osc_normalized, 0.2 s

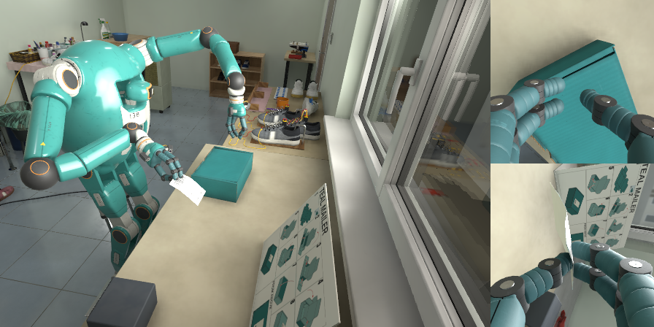R 448 -295 945, 86 -36 -36, 39 -1 92, 0, tips 0 -7 145, 12 6 146, -12 6 146. L 531 134 928, 9 -4 -100, 87 -48 10, 14, tips 0 16 145, 12 -15 146, -12 -15 146. Base. Camera 842 -1039 1476, -19 85 -49, 96 26 6

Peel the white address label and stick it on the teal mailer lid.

[0.035, 0.279, 0.034, 0.000, 0.037, -0.011, 1.00, 0.000, 0.000, 0.000, 0.000, 0.000, 0.000, 0.000, 0.000, 0.000, 0.000, 0.000, 0.000, 0.000, 0.000, 0.000, 0.78, 0.000, 0.000, 0.000, 0.000, 0.000, 0.000, 0.000, 0.000, 0.000, 0.000, 0.000, 0.000]
